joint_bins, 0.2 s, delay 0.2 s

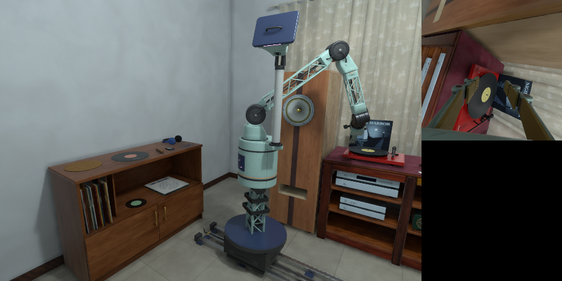R joints -156 47 114 -87 -54 -67, -794 66 166, -54 -65 -54, -34 -42 84, 80. Torso joints 160. Base. Camera 798 1565 555, -26 -94 -22, -96 27 -1

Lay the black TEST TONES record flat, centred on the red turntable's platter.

128 128 128 128 128 128 115 128 128 128 128
